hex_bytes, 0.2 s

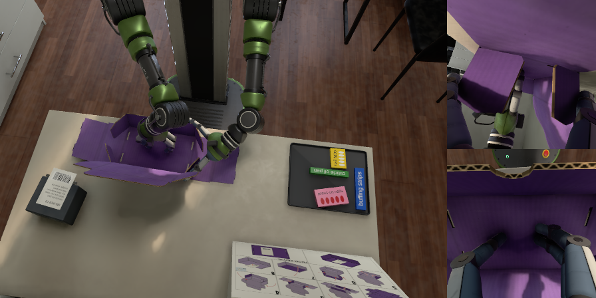R -194 1016 439, 0 100 -1, 100 0 -8, 45, tips 0 -33 144, 12 30 145, -12 28 145. L -98 987 417, -87 48 12, -6 13 -99, 126, tips 0 97 132, 12 -96 134, -12 -97 133. Base. Camera 1034, 2 92 39, 100 -2 0

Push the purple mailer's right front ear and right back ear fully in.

8028057FE800800800C1A8008008008008008008008008008027FE7FB80080080000080078383E80087283D80085C831800800800
